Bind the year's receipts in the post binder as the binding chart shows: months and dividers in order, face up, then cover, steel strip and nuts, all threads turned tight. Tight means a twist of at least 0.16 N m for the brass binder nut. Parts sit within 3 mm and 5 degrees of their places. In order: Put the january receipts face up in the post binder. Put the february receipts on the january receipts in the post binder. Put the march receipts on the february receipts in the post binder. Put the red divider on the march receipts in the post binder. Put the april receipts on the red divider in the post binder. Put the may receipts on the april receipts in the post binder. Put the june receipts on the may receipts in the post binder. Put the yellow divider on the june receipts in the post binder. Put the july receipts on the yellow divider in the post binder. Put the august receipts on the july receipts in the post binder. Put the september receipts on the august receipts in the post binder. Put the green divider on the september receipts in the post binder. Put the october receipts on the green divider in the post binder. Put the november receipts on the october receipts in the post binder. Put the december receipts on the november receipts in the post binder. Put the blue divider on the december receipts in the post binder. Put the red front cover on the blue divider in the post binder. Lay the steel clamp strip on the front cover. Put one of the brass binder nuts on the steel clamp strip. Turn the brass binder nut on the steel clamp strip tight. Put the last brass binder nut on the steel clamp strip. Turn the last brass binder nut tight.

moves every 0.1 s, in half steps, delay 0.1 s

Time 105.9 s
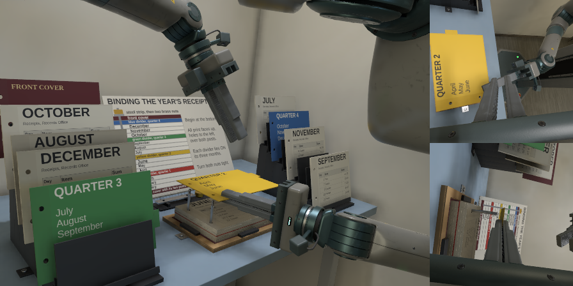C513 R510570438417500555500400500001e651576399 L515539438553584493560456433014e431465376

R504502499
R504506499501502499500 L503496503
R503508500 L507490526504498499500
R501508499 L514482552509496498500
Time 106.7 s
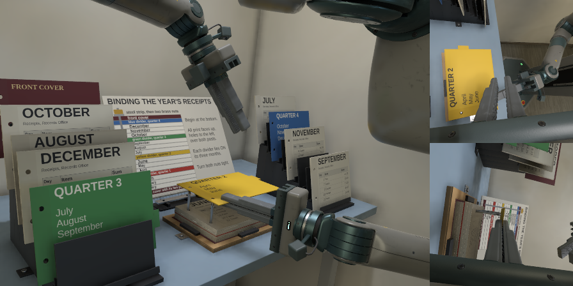C513 R510573437417500556499400500001e651576399 L518533453556583500561459432014e434465385

L529456625520492493500e528496564
R501504499 L529456625520492493500e528498561
L529458625519492491500e533502567
L529460625519492491500e536502567
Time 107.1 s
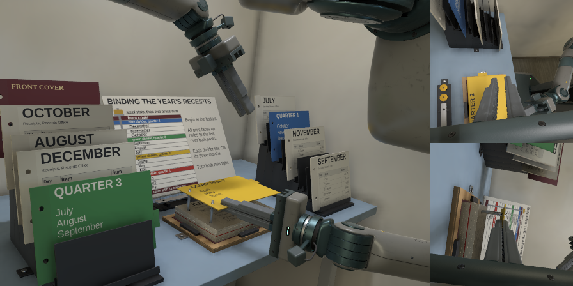C513 R510575438417500556500400500001e651576399 L522527472559580510562463430014e437464394

L527462626520492493500e537506566
L527462626520492493500e540508566
L527464626519494494500
L529466625517494492500
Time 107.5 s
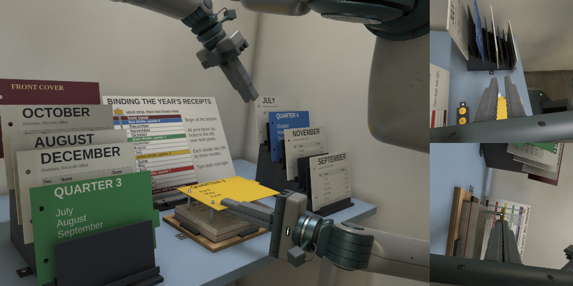C513 R510575438417500556499400500001e651576399 L526521493562576521563468429014e444465405

L527468626517494492500
L527470626517492492500
L527472626516492494500
L527476623514492495500
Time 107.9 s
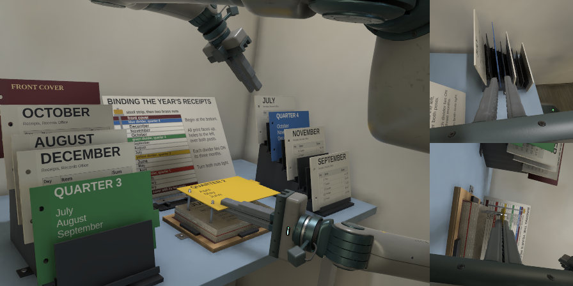C513 R510575438417500556499400500001e651576399 L531515515565570529563471428014e453467418

L524480610513494496500
L519484590513494496500
L513490556
L507494526
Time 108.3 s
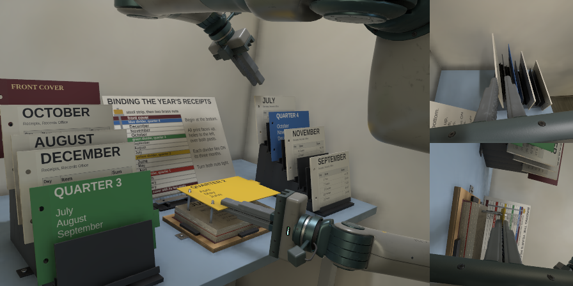C513 R510575438417500556500400500001e651576399 L535512534566566536565474428014e464470429

L501496507
hold
hold
hold
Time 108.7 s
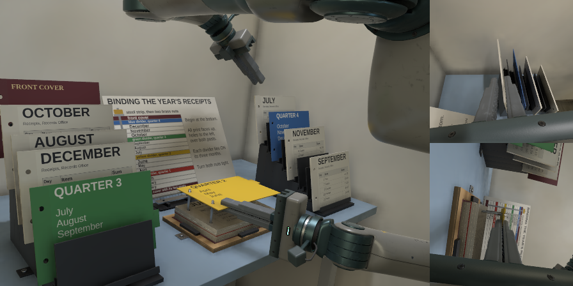C513 R510575438417500556500400500001e651576399 L535511538566565538566476429014e466471431

hold
hold
L500498497
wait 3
R500522497 L505512493
R500540497 L508528490
R501538499 L511544485
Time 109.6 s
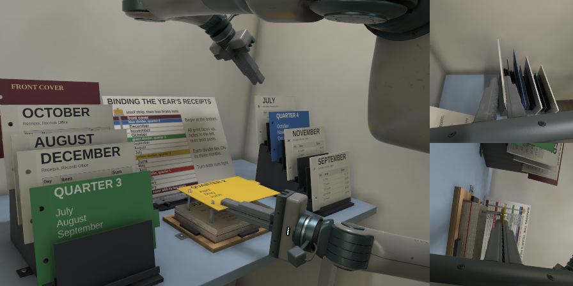C513 R510577437417500556499400500001e651576400 L535513538566565538566476429014e466472430

L514552485
R500506500 L512554486
L509552486
L509542489
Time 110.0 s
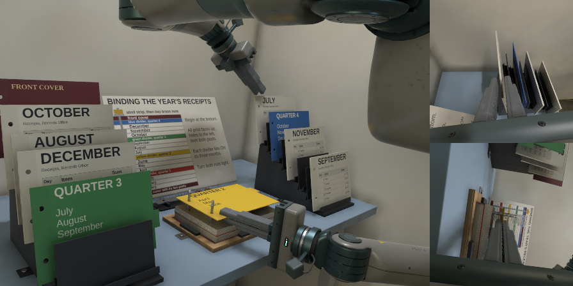C513 R510581438417500556500400500001e651576401 L537520536566565538566476429014e465476430

L508532490
L506520495
hold
hold
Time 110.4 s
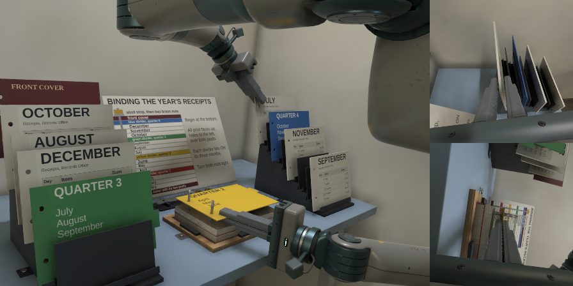C513 R510581438417500556499400500001e651576401 L538527535566565538566476429014e465479429

hold
L502498496
hold
hold
R501498499500500500513 L501498499500500500486
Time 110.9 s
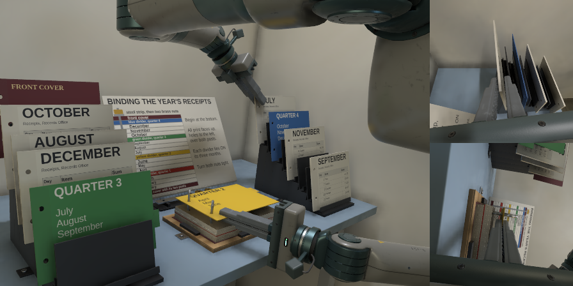C513 R510581438417500556499400500001e651576401 L538527534566565538566476429014e464480429

hold
hold
hold
R507500496 L500488500
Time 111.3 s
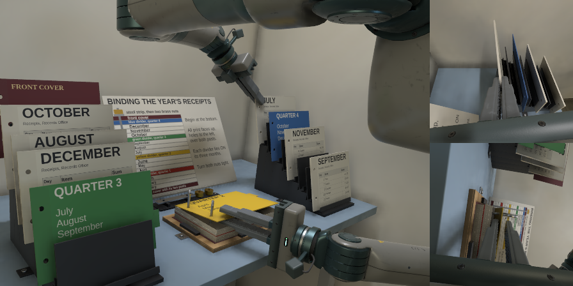C513 R510581438417501556499400500014e651576401 L538527535566565538566476429004e465480429

R517500492 L497470503
R529500487 L492440510
R536498486 L486410515
R539498487 L475394509e503440503
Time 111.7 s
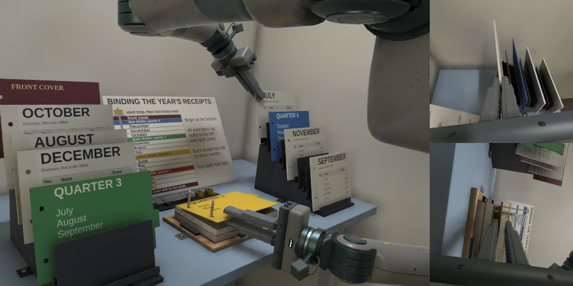C513 R513581436417501556499400500014e653576401 L537522536566565538566476429004e465477429

R540498488 L458392492
R533490489504500504500 L437414468
R520476490512500511500 L420446440
R508456490520500520500 L408474421
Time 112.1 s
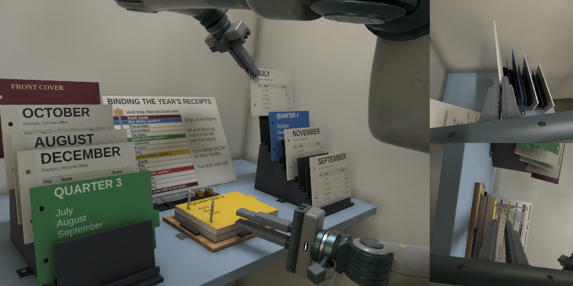C513 R520580435417499556501400499014e659575401 L529505534565565538566476429004e463467428

R502440487528500526500 L403490410
R502428485532498530500 L402494408
R502420485535498533500 L403496407
R505420485536498535500 L406496407e437506409
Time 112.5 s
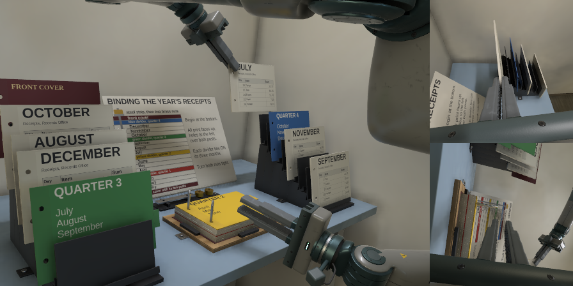C513 R520570433419478554515403483014e659576408 L512503519565565539566476429004e449467413

R505420485538500536500 L406496407e441508405
R505426485537500532500 L416504403496502496500e448512407
R505436485530500527500 L435518394491502490500
R505454488522500521500 L461536387481502482500
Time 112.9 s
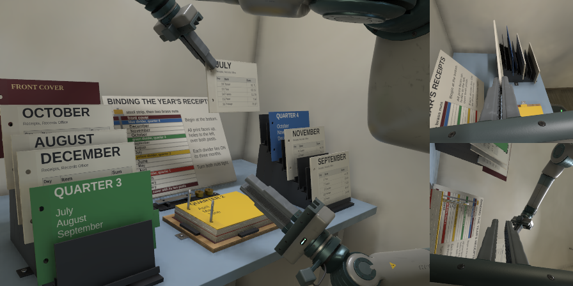C513 R521556430426450545534414462014e652577421 L495504501567564537565473429004e436469392

R505474493 L488550385473500476500
L505560383469500471500
L515564385466500468500
L518564382466502468500
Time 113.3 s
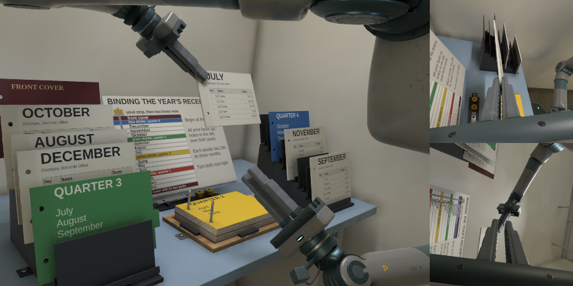C513 R521553429429444543539418458014e650577423 L494514481576559527560453435004e431477379

L519564383463502468500e487546434
L518564385465502470500e489544434
L518564385465500470500
R496494504 L517558393468500470500
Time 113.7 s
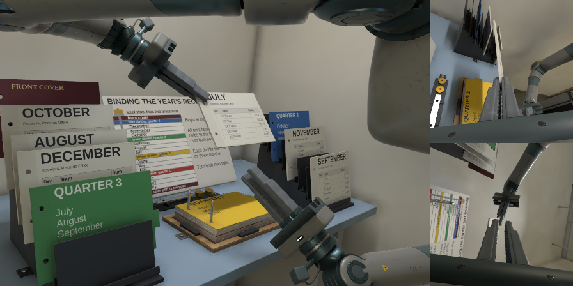C513 R521553429429444543539418458014e650577423 L496524464585550517550433445004e429483370

R485486511 L514550407472500474500
R476476516 L509534433480502480500
R471472518 L506518462
R471474518
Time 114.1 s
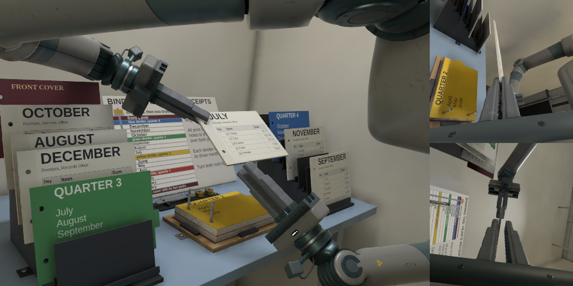C513 R518551431429444543539418457014e648577423 L498532449591539510540419457004e429490359

R476478516
R485482511
hold
R499496501
